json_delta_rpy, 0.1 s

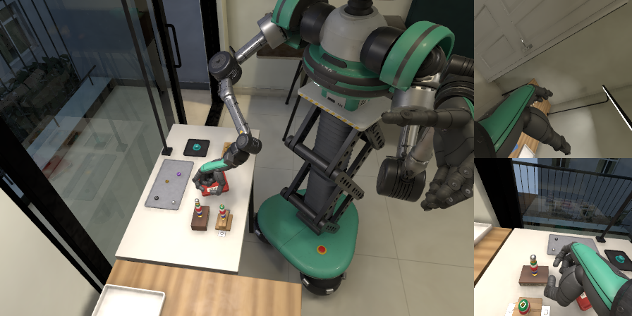R 534 -69 92, 43 23 -87, 47 -89 0, 9, tips 17 30 106, 18 65 107, 6 43 73, -10 40 65, -21 39 59. L 477 416 612, 95 -30 6, -30 -90 31, 96, tips 15 12 123, 21 -106 124, 4 -106 125, -13 -107 122, -28 -104 102. Camera 821 504 912, -41 -56 -72, -78 62 -4

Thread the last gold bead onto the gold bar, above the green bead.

{"right": {"position": {"x": 3.3, "y": -22.7, "z": -5.6}, "rotation": {"roll": 0.1, "pitch": -0.2, "yaw": 0.6}, "grip": 0.11}}
